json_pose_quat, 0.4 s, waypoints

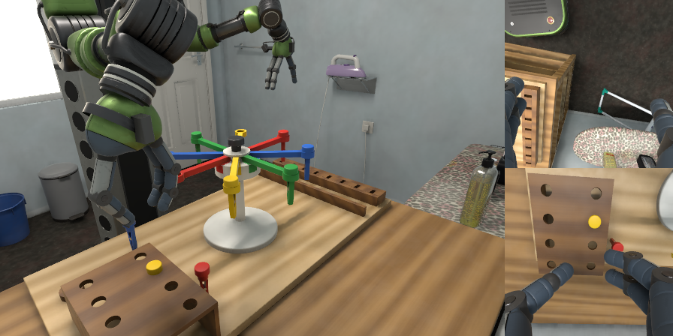R 510 -432 229, 0 3 -100, 11 99 3, 32, tips 0 -25 146, 12 24 147, -12 24 146. L 330 382 260, 0 0 -100, 17 99 0, 126, tips 0 75 145, 12 -74 147, -12 -74 147. Base. Camera 836 -678 449, -48 78 -41, 86 51 -3
{"right": {"position": [0.510, -0.432, 0.229], "rotation": [0.003, -0.056, -0.998, -0.015], "gripper": 0.032, "thumb": [0.000, -0.025, 0.146], "index": [0.012, 0.024, 0.147], "middle": [-0.012, 0.024, 0.146]}, "left": {"position": [0.330, 0.382, 0.260], "rotation": [0.001, 0.084, 0.996, -0.001], "gripper": 0.126, "thumb": [0.000, 0.075, 0.145], "index": [0.012, -0.074, 0.147], "middle": [-0.012, -0.074, 0.147]}, "base": [0.000, 0.000, 0.000]}

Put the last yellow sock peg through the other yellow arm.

{"right": {"position": [0.481, -0.413, 0.123], "rotation": [0.000, -0.056, -0.998, -0.020]}, "left": {"rotation": [0.002, 0.084, 0.996, 0.000]}}
